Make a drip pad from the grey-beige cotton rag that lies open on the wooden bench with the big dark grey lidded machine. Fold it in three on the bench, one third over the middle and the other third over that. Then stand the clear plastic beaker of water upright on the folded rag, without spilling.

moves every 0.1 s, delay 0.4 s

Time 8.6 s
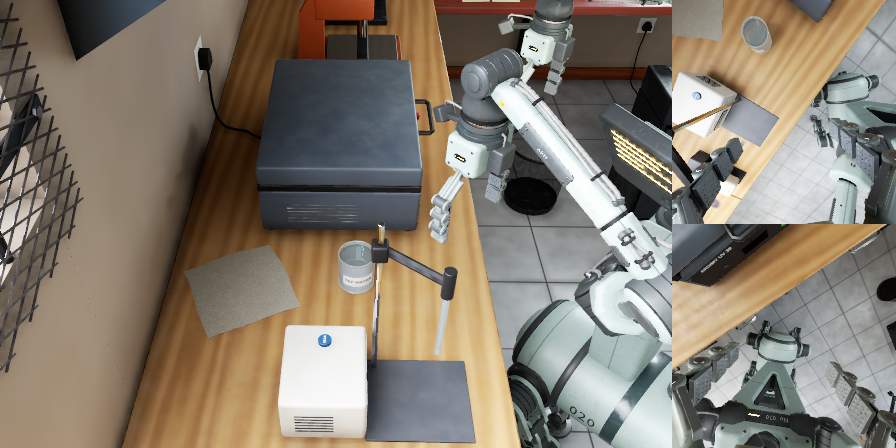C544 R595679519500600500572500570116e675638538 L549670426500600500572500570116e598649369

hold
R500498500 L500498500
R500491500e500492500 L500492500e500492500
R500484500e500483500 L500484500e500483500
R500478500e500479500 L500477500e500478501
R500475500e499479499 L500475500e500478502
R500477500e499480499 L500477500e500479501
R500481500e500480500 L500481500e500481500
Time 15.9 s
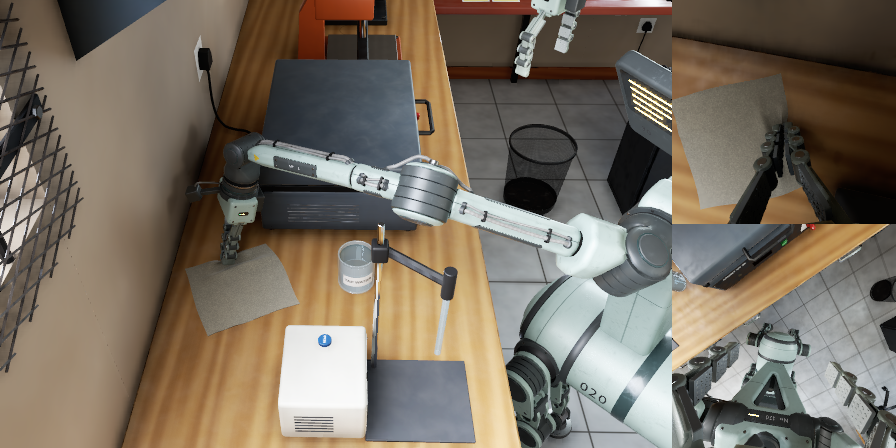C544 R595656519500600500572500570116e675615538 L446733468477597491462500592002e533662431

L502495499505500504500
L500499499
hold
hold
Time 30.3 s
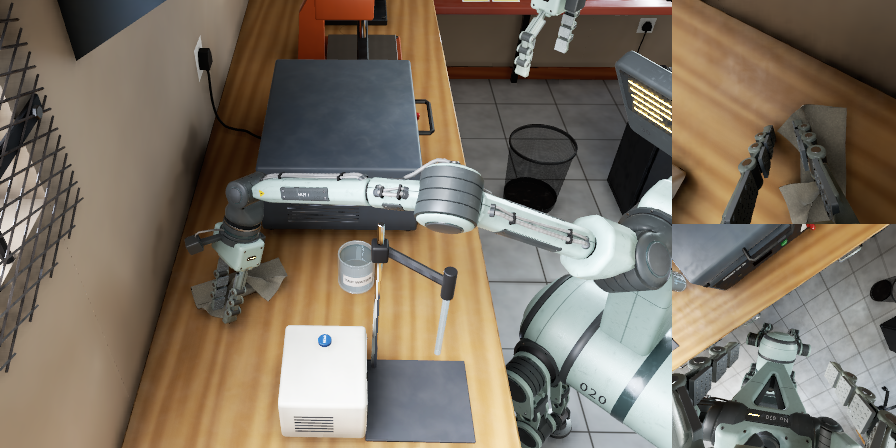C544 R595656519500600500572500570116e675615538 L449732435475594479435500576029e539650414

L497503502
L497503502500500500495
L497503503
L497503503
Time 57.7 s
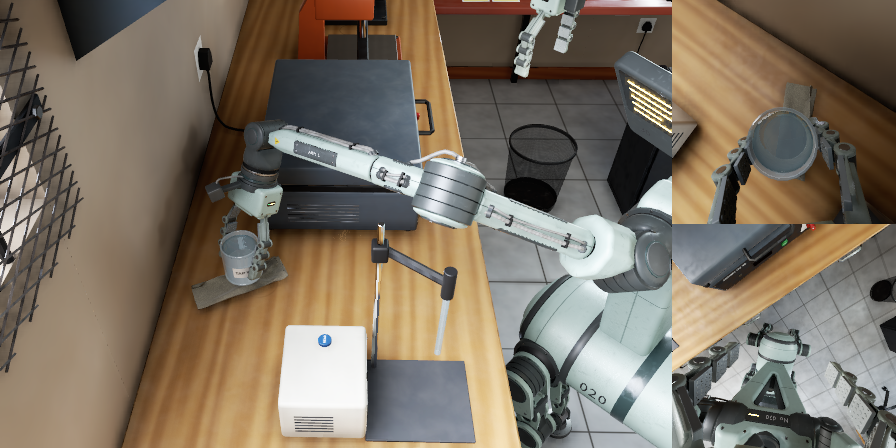C544 R595656519500600500572500570116e675615538 L456718450475593473427500568069e539649416

L498509506
L499506503
L500504501
L500503500
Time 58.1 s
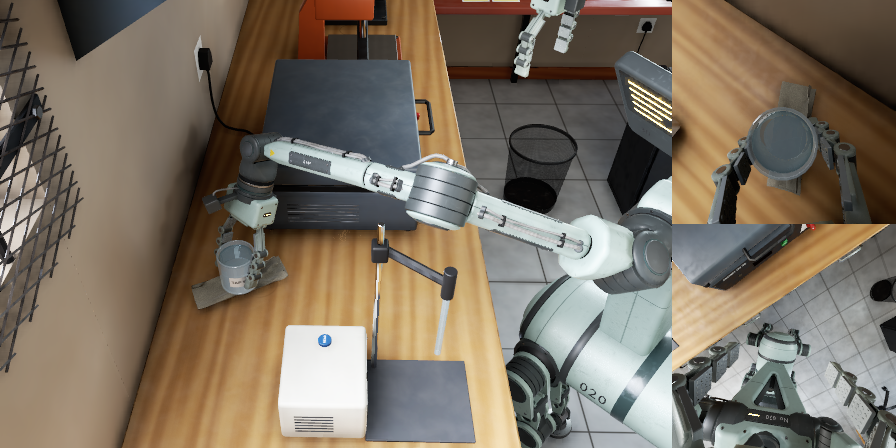C544 R595656519500600500572500570116e675615538 L453725451475593472426500567069e537652419

hold
hold
hold
hold
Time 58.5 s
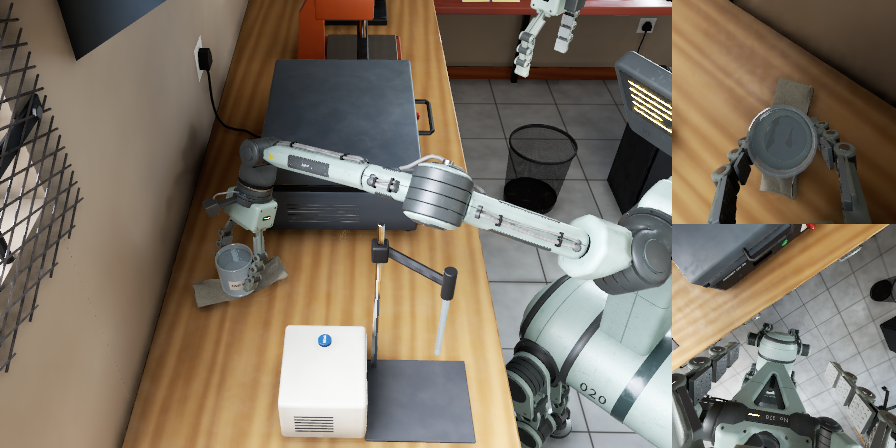C544 R595656519500600500572500570116e675615538 L453728452475593472426500567069e536654421

hold
hold
hold
hold
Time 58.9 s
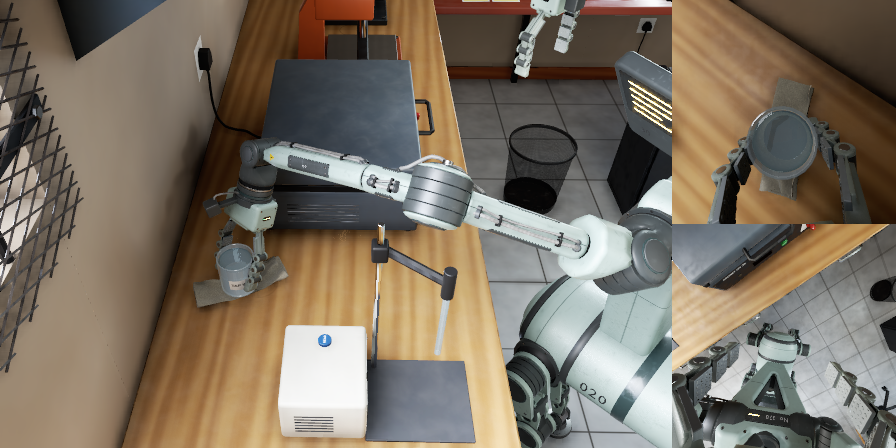C544 R595656519500600500572500570116e675615538 L453728452475593472426500567069e536654420

L500500500500500500510
L500500500500500500506
hold
hold
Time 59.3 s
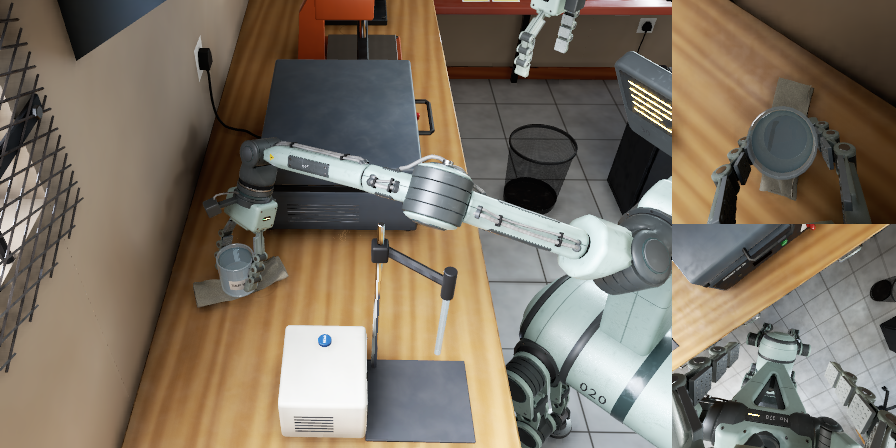C544 R595656519500600500572500570116e675615538 L453728452475593472426500567069e536654420

hold
hold
L500500500500500500515
hold
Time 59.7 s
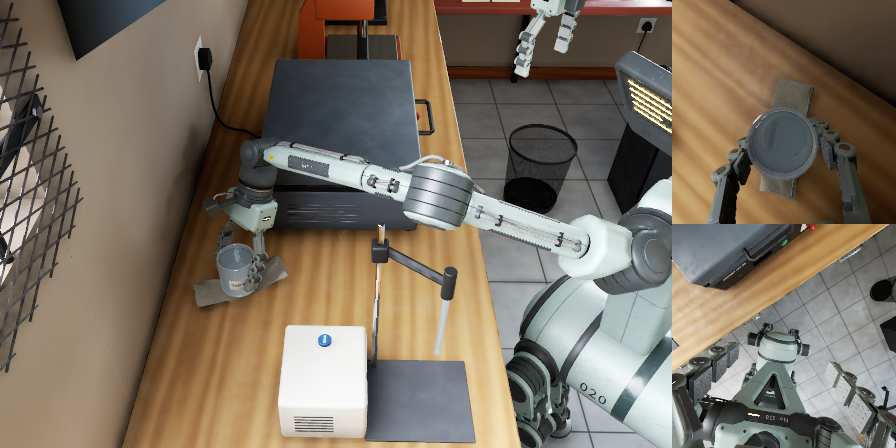C544 R595656519500600500572500570116e675615538 L453728452475593472426500567072e536654420

hold
hold
hold
hold
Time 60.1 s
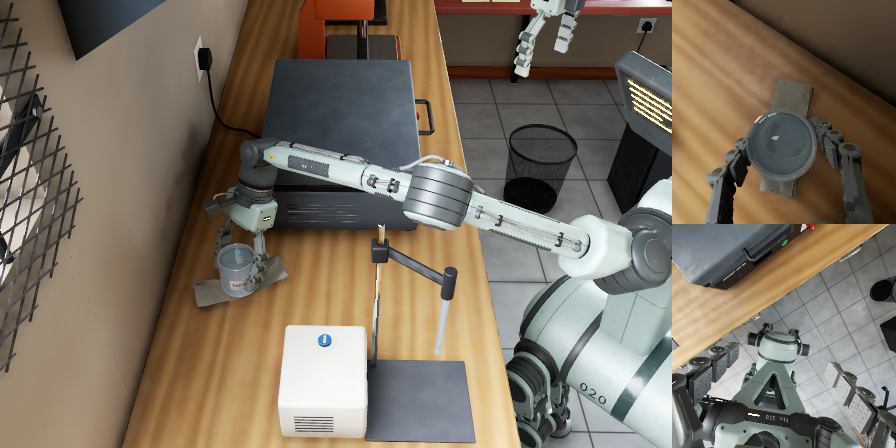C544 R595656519500600500572500570116e675615538 L453728452475593472426500567076e536654420

L501498501
L502493502
L504485504500500500505
L507474508
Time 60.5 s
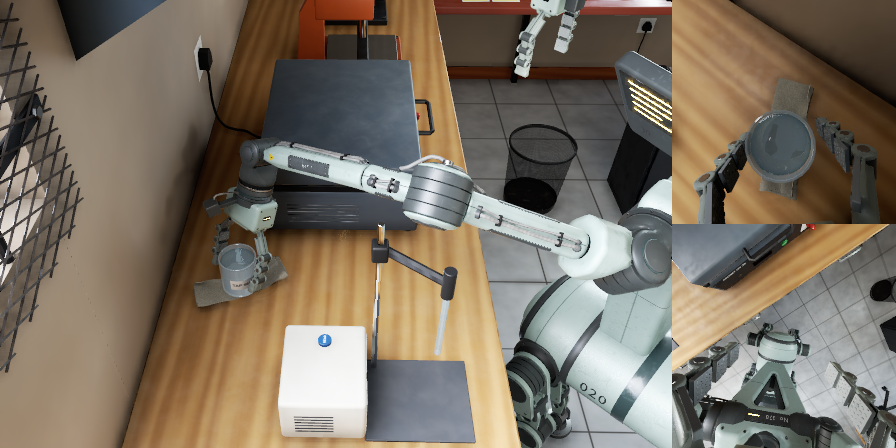C544 R595656519500600500572500570116e675615538 L453728452475593472426500567091e536654420

L510465511
L511461512e506488502
L511462511e505491502
L509467509e505491504
